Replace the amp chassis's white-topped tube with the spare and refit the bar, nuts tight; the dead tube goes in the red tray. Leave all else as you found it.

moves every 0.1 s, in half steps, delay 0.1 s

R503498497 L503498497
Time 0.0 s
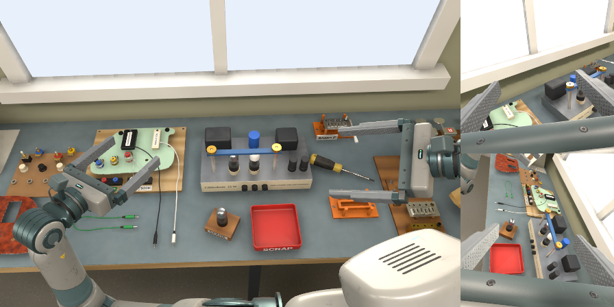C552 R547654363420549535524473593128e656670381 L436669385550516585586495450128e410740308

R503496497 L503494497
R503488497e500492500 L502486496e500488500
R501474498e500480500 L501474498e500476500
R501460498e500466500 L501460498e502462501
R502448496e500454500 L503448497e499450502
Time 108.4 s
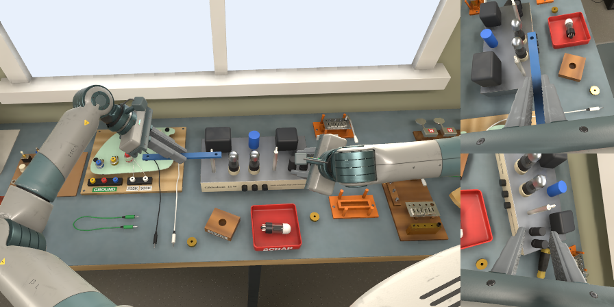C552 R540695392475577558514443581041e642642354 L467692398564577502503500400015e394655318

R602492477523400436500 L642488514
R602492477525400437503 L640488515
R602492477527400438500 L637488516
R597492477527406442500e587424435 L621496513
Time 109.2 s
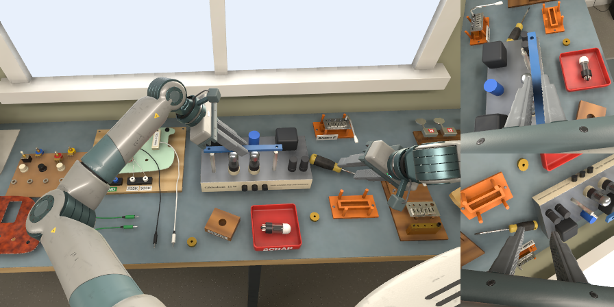C552 R569694386468580551418450527044e671618337 L502693402564577502503500400015e411661334

hold
hold
hold
L499502513
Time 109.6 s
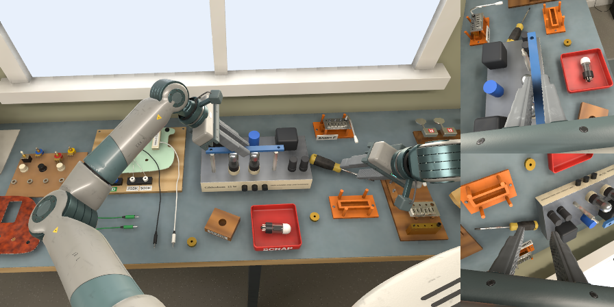C552 R569693386468580551416451525044e671618336 L503693403564576502503500400015e411661334

L499510528500502500500
L498518534
R501498498 L500526530
L498528519
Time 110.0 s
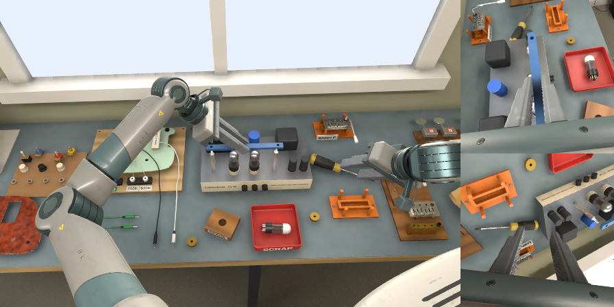C552 R569693386468580551417451525044e671618336 L502696408565576501502499400015e414662336

L499526506
L500524500
L499522497
L499522497
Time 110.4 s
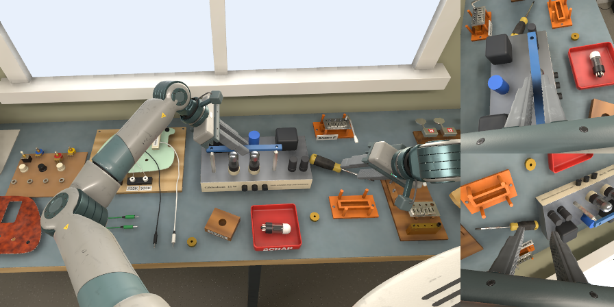C552 R569693386468580551417451525044e671618336 L502701409565576501502500400015e415664336

L501522498
hold
hold
L499500497
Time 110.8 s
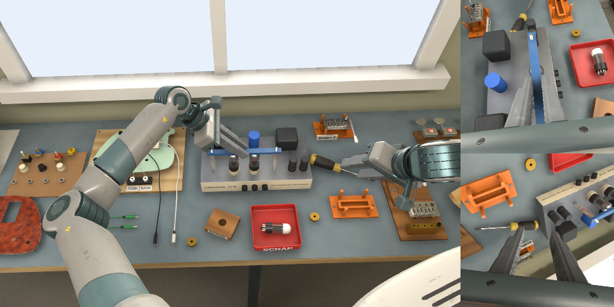C552 R569693386468580551417451525044e671618336 L502704409565576501502500400015e415665336

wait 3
R481508489488500493500 L501498498500500500523
R463516480475500483500
R446522474463500475500
R441522470457500473500 L494496498
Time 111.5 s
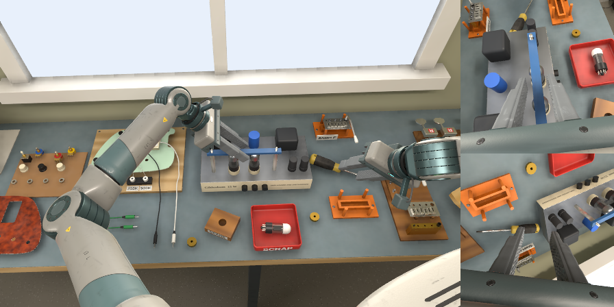C552 R566695385472585544414457529044e663614343 L503704409564576501502500400038e415665336

R442526468457500473500 L482474496
R444530467457498473500 L465446496
R449546467457498473500 L446420494499496502500
R453564469458500475500 L430412489496488505500
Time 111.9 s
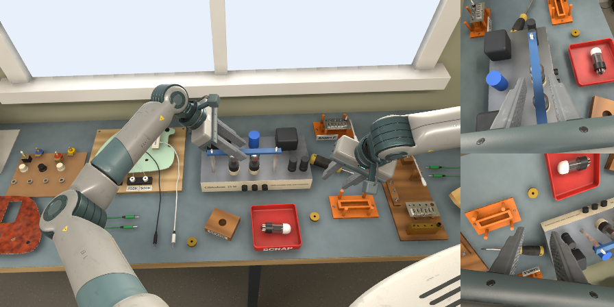C552 R556700380487597522409480536044e643609354 L499699409565576501502500400038e412662335

R465588474467500481500e402546545 L413430480484460511500
R481604483476500485500 L400458465475432517503
R494600489484500491500 L393484456469408521500
R501584492492500494500 L393500449470396520500
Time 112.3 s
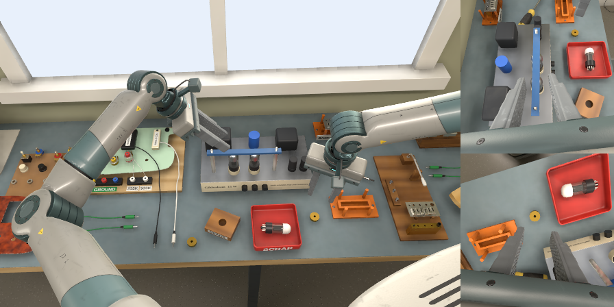C552 R551715377498600503408498538044e629618361 L484689406558581509527492404041e400654326

R502552494 L395508450472388514500
L395512450477384507500
L393512449484384502500
L393510449491382496500
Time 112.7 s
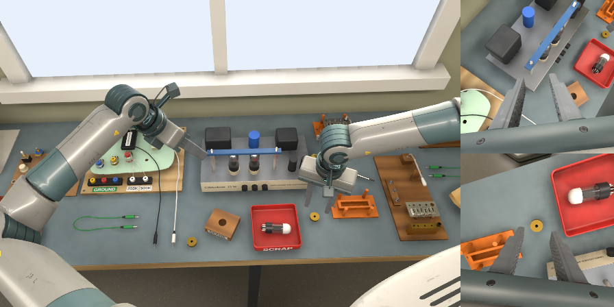C552 R551724376500600500408500538044e628622361 L466691398539588528579484441041e388649311

L393510449498382490500
L395506450504382486503
L395506450509386480500e456470400
R503498499 L399504452515390476500e460464402
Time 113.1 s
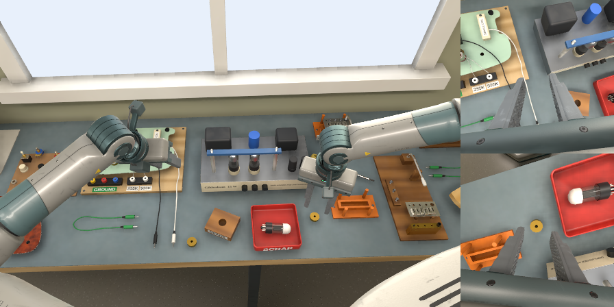C552 R551724376500600500408500538044e628622361 L448693390518587546598478503044e379645294

L412504457517404475500
L429502463518424478500
L458500475513452484500
L480498487
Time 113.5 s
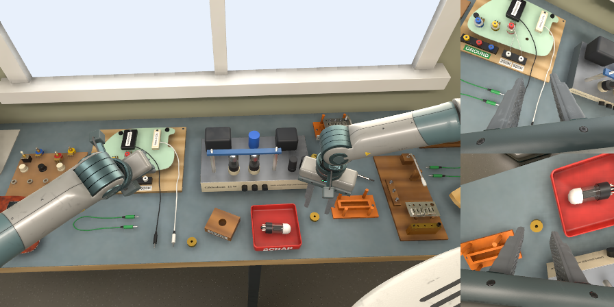C552 R551724376500600500408500538044e628622361 L433694383501580559580463548044e374639280

hold
hold
hold
hold
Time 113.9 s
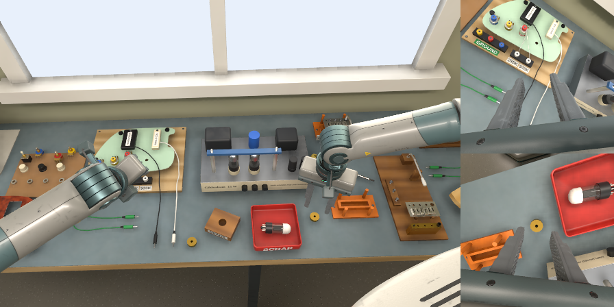C552 R551724376500600500408500538044e628622361 L432694382499579561575460552044e374638279

R502522496500520500500
R502546494500538500497
R504562495500540500500
R503560497500530500500
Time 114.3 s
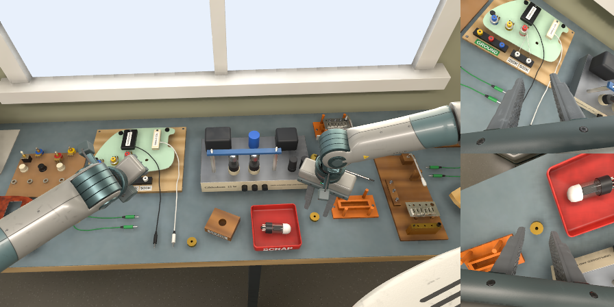C552 R551729376500600500415500552041e627627362 L432694382499579561576460552044e374638279

R503554497
R502548496
R502534496
R502518496502500501460
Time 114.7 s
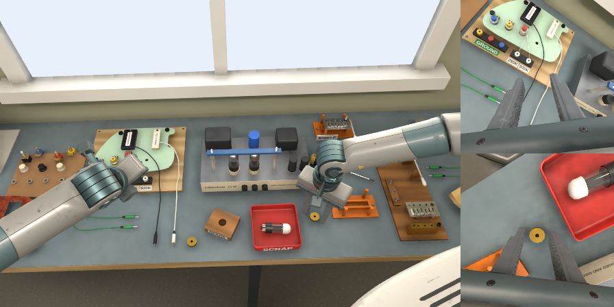C552 R551737376500600499418501558041e626631362 L432694382499579561576460552044e374638279

hold
hold
hold
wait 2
R503468499e499476502
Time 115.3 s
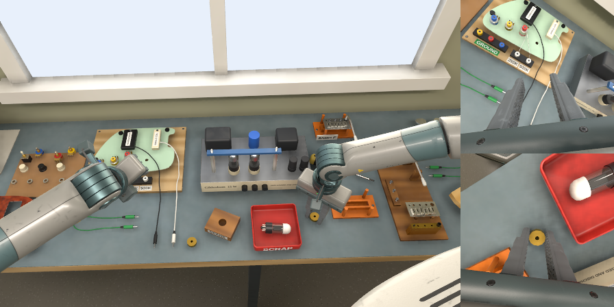C552 R551739376500600500418500557026e626633361 L432694382499579561576460552044e374638279

R503436499e504452502
R499400502500496500500
R497382503500490500500
R491372507498478499500
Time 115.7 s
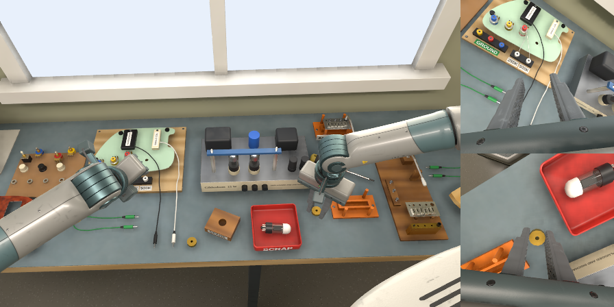C552 R551726376500600500417500556026e627624361 L432694382499579561576460552044e374638279

R488370512498466499500
R484370517498454499500
R480372522500448500500
R472374529500442500500e475434498
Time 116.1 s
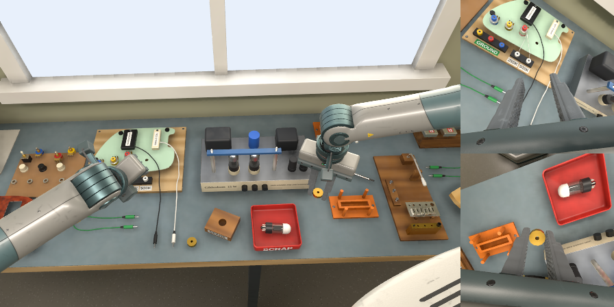C552 R548705379500600500407500536026e627611361 L432694382499579561576460552044e374638279

R466380538500440500500e468440499
R455394553500434500500e450456504
R445412567500430500500e432472510
R434438582500428500500
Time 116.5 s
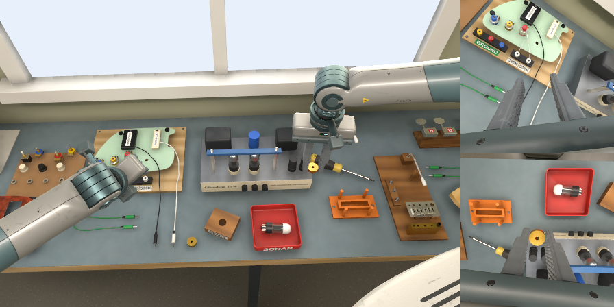C552 R541687387500600500400500500026e620603361 L432694382499579561576461552044e374638279

R427462593502430501500
R424480595502434501500
R428492591502440501500
R445510572502452501500
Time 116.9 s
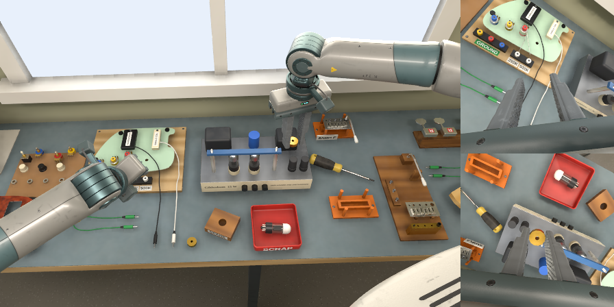C552 R529682403500600499407500462026e604605364 L432694382499579561576461552044e374638279

R464528548502468501500
R485528524
R496518509
R502506501502498501500
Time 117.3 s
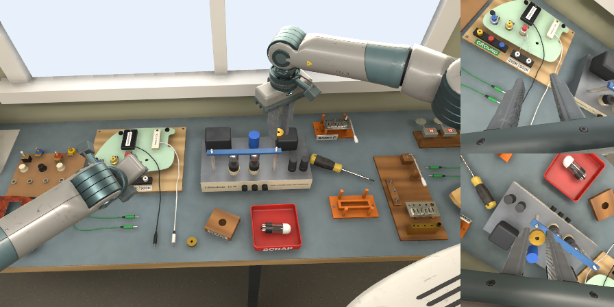C552 R524685409500600499413500450026e596610365 L432694382499579561576461552044e374638279

hold
hold
R501498498
R501510498
